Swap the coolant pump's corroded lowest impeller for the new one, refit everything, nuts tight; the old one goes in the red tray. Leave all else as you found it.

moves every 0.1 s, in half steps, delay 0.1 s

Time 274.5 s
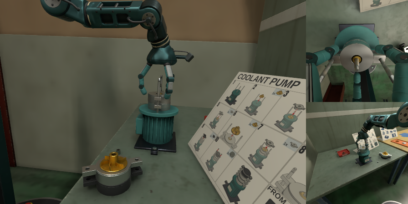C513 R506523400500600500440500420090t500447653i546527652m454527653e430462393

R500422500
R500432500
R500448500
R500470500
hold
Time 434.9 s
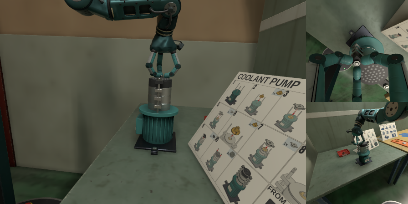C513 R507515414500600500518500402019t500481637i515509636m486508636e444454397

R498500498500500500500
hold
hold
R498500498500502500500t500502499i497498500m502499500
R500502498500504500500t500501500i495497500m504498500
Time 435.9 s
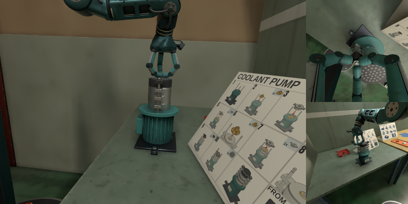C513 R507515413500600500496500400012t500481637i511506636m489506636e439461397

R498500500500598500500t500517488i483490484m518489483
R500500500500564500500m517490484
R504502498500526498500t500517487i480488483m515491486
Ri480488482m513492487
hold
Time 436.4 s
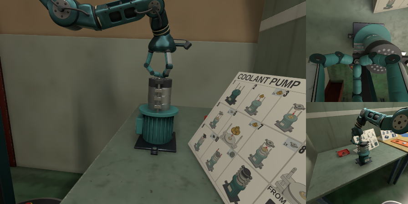C513 R506515414500600500444500417011t500481638i513507637m493504635e431468399

Rt500513490i484490487m510494491
Rt500505497i494496496m504498497
Rt500499500i500500501m499500500
Rt500498500i501501500
R506502496t500497500i502501500m498501500
Rt500497500i503502500m498501500
Ri503502500m498501500
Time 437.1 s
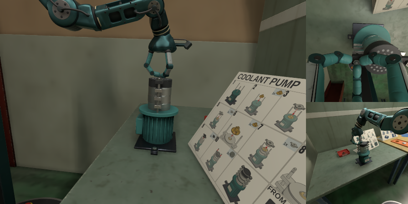C513 R507515414500600500444500417015t500479638i513508636m490506635e432467399

Rt500500499i503502501
Rt500501500
Ri502501501
Ri502501501
hold
Ri502501501
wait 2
R500502500500462500500
R500502500500422500500
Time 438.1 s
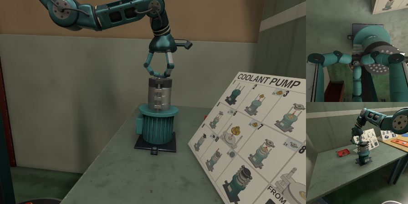C513 R507515413500600500446500416019t500478638i517510636m489507635e433466398

R502500500500402502500
R502500500500402502500
R502500500500402500500
R500500502502410500500i500500502
R500500502502442500500i500500501m499501500
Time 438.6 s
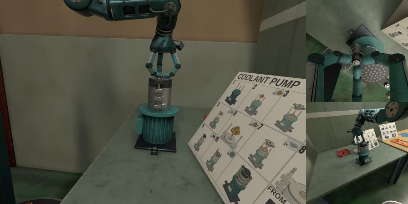C513 R507516413501600500529499404020t500478638i517510637m489506635e447450398

R500498500500478500500t500501499m497502500
Rt500502499i499499499m496502501
hold
Rt500502499
R500500500t500502499
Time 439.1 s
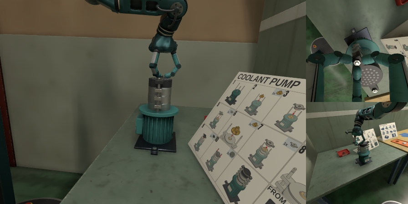C513 R507515414501600500545500411021t500480637i516509637m485509636e449447398

Ri495497499m503498501
R500500500500502500500
R500500498500504500500i499500499
R500502498500506502500m504498500
R500502498500526502500m504497500
R500500498500564500500
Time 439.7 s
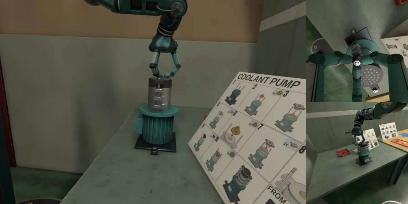C513 R507515414500600500541500409017t500480637i515509637m489506636e449448398

R500502498500592498500t500505497i496498498m503498498
R500502500500604498500t500511493i489493492m509495491
R500500504502582500500t500516489i483490486m515491485
R502500504502542498500t500516488i484491486m517490484
Rm516490485
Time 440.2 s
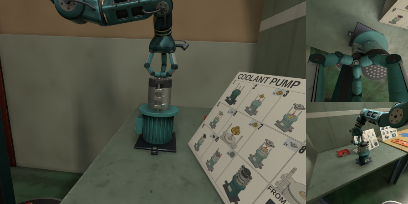C513 R506515414499600500471500404012t500482637i512507635m491505635e436464397

R504500500t500515489i483490486
hold
Rm516490486
Rt500511492i487493490m512493490
Rt500503498i496498498m504498498
Rt500499500i501500500m499500500
Rt500498500i501501500m499501500
Rt500497500i502501500m498501500
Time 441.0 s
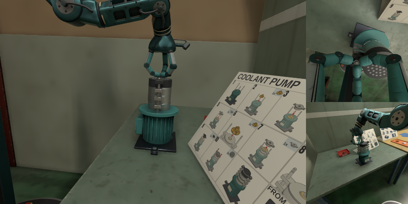C513 R507515413500600500469500405013t500481637i512507635m490506635e435464397

hold
Rt500499500
Rt500501500m499500500
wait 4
R500482498t500497500i502501500m498501500
R498464496500502500500t500493500i508505501m488507501
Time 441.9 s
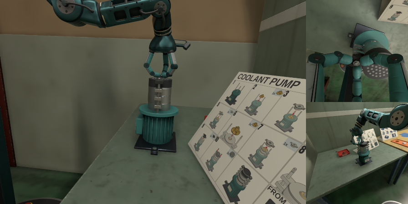C513 R507515414500600500469500405017t500480637i514508635m488507635e436464397

R494452482500512500500t500488499i513507501m484509501
R487448464500522502500t500486504i516509508m482510508
R479444440500534502500t500488508i513508509m487507509
R473444422500546500500t500493507
R468442409500554500500m497502503
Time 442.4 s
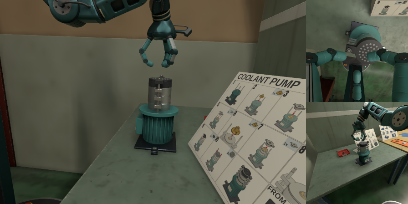C513 R504502404500600500451500413056t500463643i531518643m469518643e432467393

R466440405500556502500t500498502
R468440403500556502500t500499500
R470442407498554502500t500500499
R473450420498548502500t500501499
R479458436498538500500
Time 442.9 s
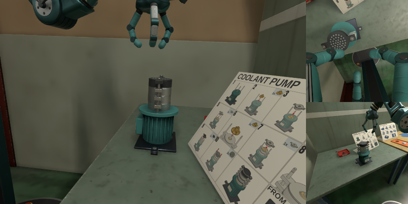C513 R495486380500600500415501447060t500462644i533519645m467519645e429468383

R485470456500526500500
R490480472500518502500
R496492486
hold
R500500500498500500500
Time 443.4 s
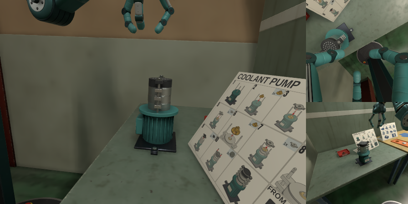C513 R492481371500600501407500463060t500462644i533519645m467519645e429467380

hold
hold
hold
hold
hold
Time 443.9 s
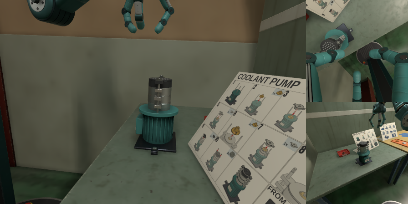C513 R492481371500600500407500463060t500462644i533519645m467519645e429467380

hold
hold
hold
hold
hold
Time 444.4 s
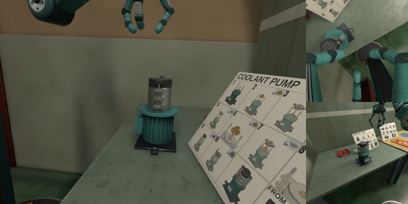C513 R492481371500600500407500463060t500462644i533519645m467519645e429467380

done
